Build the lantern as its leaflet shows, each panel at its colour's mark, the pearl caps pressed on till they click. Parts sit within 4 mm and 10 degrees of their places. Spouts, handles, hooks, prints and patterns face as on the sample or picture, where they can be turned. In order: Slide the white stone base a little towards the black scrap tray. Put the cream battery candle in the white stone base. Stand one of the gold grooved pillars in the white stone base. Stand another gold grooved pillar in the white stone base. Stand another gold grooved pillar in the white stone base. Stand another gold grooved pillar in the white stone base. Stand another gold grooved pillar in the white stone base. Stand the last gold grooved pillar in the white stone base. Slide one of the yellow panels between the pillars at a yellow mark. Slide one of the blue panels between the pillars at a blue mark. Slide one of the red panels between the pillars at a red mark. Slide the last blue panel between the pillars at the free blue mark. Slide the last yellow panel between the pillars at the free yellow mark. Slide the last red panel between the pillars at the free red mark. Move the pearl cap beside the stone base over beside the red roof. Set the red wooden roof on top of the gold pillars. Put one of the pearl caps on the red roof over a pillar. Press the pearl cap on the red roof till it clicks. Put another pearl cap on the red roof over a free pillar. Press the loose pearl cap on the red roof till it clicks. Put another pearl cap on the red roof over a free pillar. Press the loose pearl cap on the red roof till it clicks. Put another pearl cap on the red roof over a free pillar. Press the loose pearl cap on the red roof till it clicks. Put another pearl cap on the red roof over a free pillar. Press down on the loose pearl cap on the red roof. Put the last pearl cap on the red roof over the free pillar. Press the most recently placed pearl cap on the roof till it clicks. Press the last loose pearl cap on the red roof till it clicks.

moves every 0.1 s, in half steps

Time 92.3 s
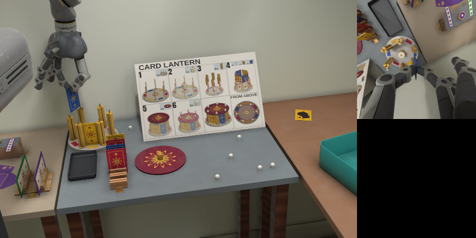C527 R409627556489599504408488536000t500488675i530595676m500508677r470595676e440488488

R496516499
R498516499
R500516500
R500514500
hold
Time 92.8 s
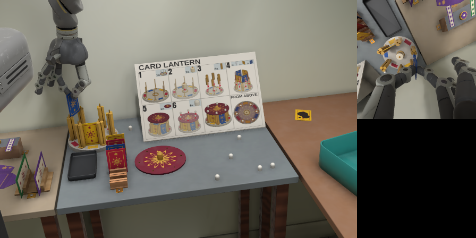C527 R409632556487599505407486535000t500488675i530595676m500508677r470595676e441491488

hold
hold
hold
R500524500
R500546500
R500558500
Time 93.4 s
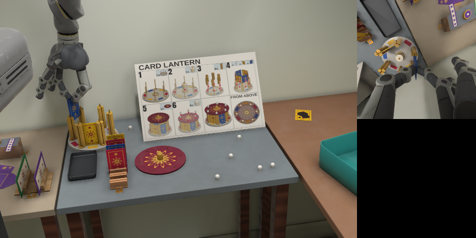C527 R409637556487599504407486535000t500488675i530595676m500508677r470595676e440496490

R500556500
R501546498
R501534498
R500526500
R500520500
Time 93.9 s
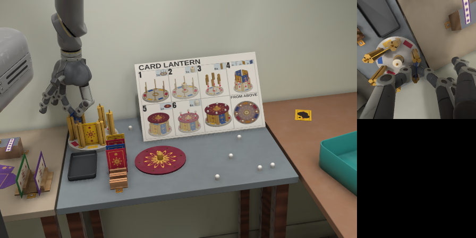C527 R409648556487599504407486535000t500488675i530595676m500508677r470595676e439505492

R500512500
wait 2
R500502500t500507498m500490496
Rt500502499m500497499
Rt500499500m500501500
R500500500t500498500m500502500
R500484500t500496500m500503500
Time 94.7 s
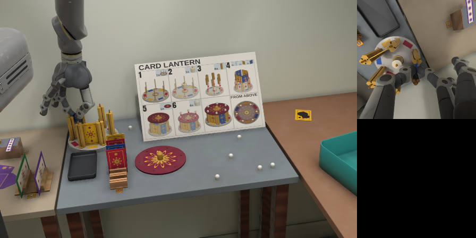C527 R409649556487599505407486535000t500487676i530595676m500510678r470595676e439506492

R501466498500502500500t500495500m500504500e509472492
R512462489500510500500
R525470474499518502500i500514492m500504500r500514493
R542472455499532502500i500517491r500520489
R558474437500544500500i500520488r500522486
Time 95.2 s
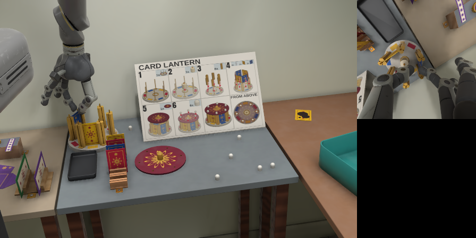C527 R414641550488599506414486548009t500483676i530606671m500515678r470606671e443495488

R568478419500550500500i500516489r500515489
R571484410499550502500i500512490r500511492
R570494405500548500500i500508493r500507495
R566502401500546500500
R560506398500546500500r500501499
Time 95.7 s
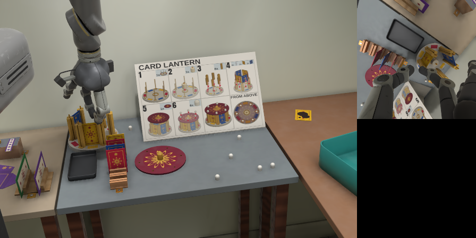C527 R433638526491599513445485582010t500482676i530623658m500516678r470624658e447478481

R559510403500548500500r500501499
R553514409500546500500i500501499
R547516419500540500500r500503497
R534518442498530499500
R522520463498520499500
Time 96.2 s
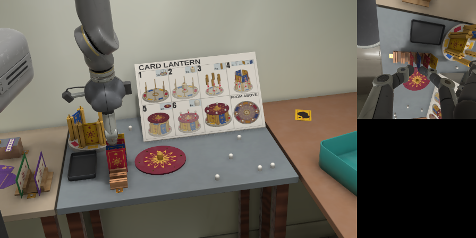C527 R447641503497599516481484597010t500482676i530624657m500516678r470623659e448475479

R509514484r500503497
hold
hold
R497512503
R496524507
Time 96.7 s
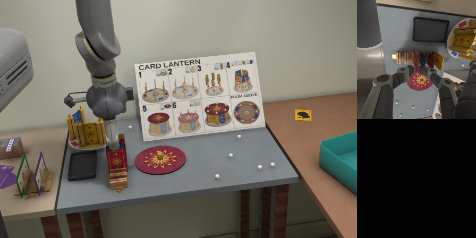C527 R448644501498599516485484598010t500482676i530625657m500516678r470622659e448478480

R496526507
R497524503
R500522500
R500522500
hold
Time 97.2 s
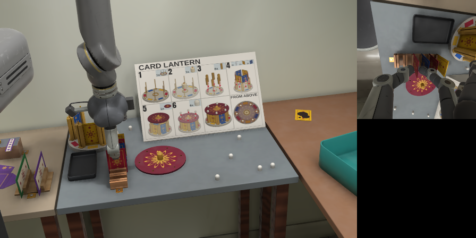C527 R447651502498599515485485598010t500482676i530625657m500515677r470622659e448484483

R500504500
Rm500502501
Rm500503501
hold
Rm500504502
hold
Rt500503500m500499501r500502498
R499502504t500504500m500496500
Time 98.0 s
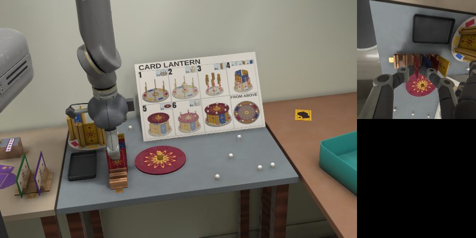C527 R447651502498599516484484598007t500483676i530625657m500514678r470622660e448485483

R499502507t500504500m500496500
Rt500504500m500496500r500503497
Rt500504500m500497501
Rt500501500m500501500
Rt500503498i500498502m500495497r500502498
